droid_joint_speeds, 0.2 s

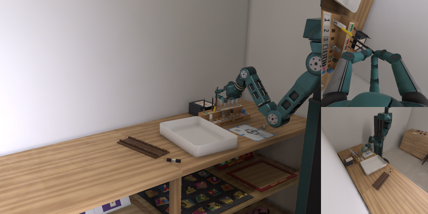R joints 89 26 115 0 -111 5, 78 -566 214, -5 -94 -33, -5 -33 94, 4, tips 0 -16 152, 7 4 152, -7 4 152. Torso joints 631. Base. Camera 1586 745 747, -61 -73 -30, -77 64 0

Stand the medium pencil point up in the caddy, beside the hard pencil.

[0.23, 0.77, -1.09, 0.07, -0.03, -0.16, 0.98, 0.000, 0.000, 0.000, 0.000, 0.000, 0.000, 0.000, 0.000, 0.000, 0.000, 0.000, 0.000, 0.00]
